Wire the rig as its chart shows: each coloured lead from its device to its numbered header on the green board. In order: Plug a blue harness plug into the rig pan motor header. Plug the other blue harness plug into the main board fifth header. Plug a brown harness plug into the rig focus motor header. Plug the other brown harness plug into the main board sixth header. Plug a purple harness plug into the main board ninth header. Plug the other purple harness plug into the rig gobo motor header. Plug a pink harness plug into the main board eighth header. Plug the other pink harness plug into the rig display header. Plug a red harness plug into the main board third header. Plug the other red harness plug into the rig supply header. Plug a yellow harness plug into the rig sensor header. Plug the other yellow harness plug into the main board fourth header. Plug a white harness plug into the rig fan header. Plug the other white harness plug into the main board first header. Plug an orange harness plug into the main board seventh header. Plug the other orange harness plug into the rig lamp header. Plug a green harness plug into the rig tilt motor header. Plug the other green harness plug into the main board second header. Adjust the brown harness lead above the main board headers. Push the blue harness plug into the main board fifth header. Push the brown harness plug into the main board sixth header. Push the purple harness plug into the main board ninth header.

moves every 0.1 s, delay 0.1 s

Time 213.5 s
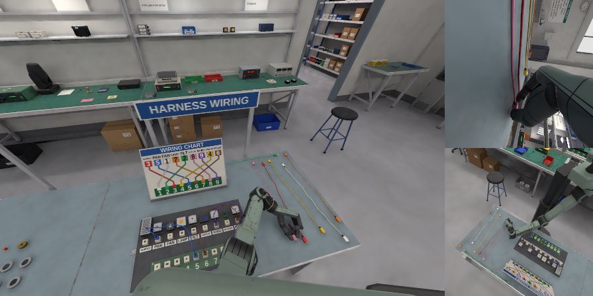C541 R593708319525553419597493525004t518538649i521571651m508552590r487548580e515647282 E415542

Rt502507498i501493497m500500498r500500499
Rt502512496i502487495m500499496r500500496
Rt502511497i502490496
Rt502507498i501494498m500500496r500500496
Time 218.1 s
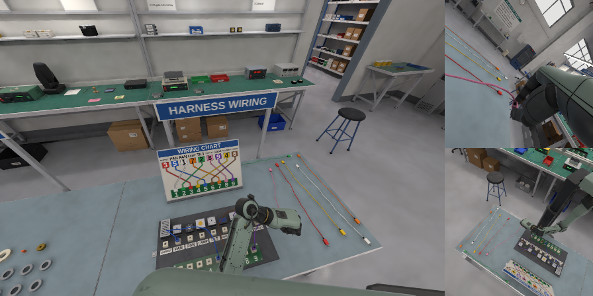C541 R578674314541589481591459505004t519539648i522569650m509554576r487552568e497665243 E415542

hold
hold
hold
hold
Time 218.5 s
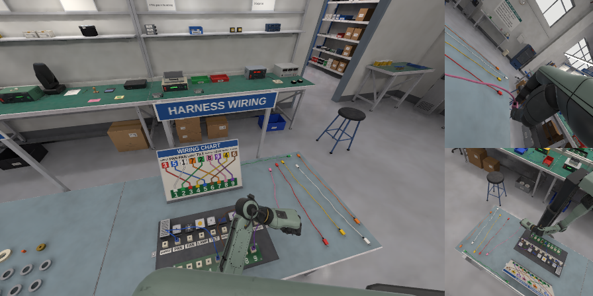C541 R578674314541589481591459505004t519539648i522569650m509554576r487552568e497665243 E415542

hold
hold
hold
hold
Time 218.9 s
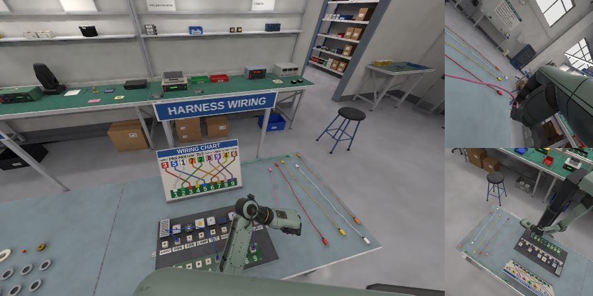C541 R577674314541589481591459505004t519539648i522569650m509554576r487552568e496665243 E415542

hold
R490500495507499501500
R479500490514499502500
R469499485520498503500t501506499r500500501
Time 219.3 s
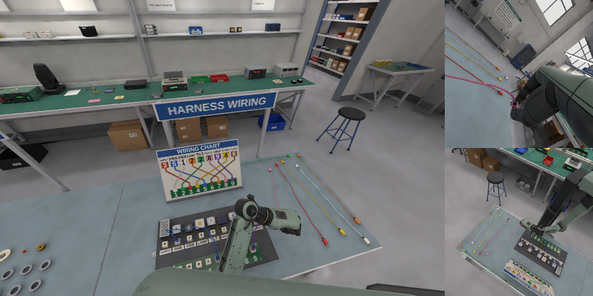C541 R575674313540590485591460504004t519539648i522569650m509554576r487552568e495665241 E415542

R462499482524498505500t500508498i501492497
R457500480525498508500t501510498i502490497r499500500
R456501479525498511500t501512497i502489497m500500499
R455504480524499513500t502514496i502487496r500500499
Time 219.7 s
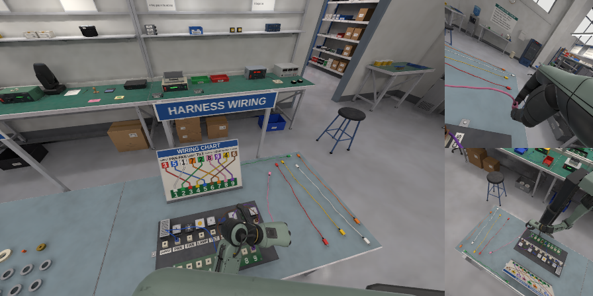C541 R559674307534592518594467494004t518539648i522569650m509554577r486552568e487666219 E415542

R453507480521499516500t502515496i502485495
R456515481517499517500
R466527486512500514500
R477533491507500510500
